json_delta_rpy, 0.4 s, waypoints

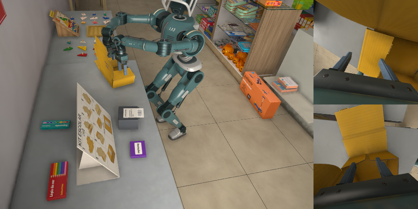R 532 -122 84, 1 0 -100, -100 -5 -1, 58. L 515 118 117, 0 19 -98, 4 -98 -19, 80. Base. Camera 987 1356 972, -40 -65 -65, -88 47 7

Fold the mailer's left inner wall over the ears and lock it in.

{"right": {"position": {"x": -0.8, "y": -1.6, "z": -18.7}, "rotation": {"roll": -0.4, "pitch": 1.3, "yaw": 0.1}, "grip": 0.54}, "left": {"position": {"x": 2.3, "y": -8.7, "z": -25.8}, "rotation": {"roll": -1.7, "pitch": 0.3, "yaw": 0.0}}, "base": {"forward": 0.0, "left": 0.1, "turn_left": 0.0}}
